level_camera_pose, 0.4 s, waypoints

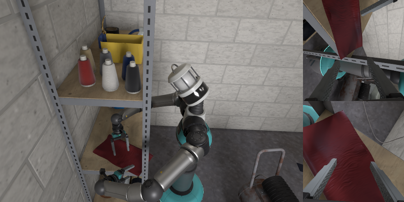R -158 1009 781, 12 94 -31, -89 -4 -45, 80. L -87 990 620, 50 53 69, 31 -85 42, 64. Camera 1079, 2 61 80, 100 -4 0
R461752445512594469411496455080 L478747405550553569531415542064

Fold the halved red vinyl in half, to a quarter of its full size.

R460750442511565424403490478064 L478752406551553568532415542064
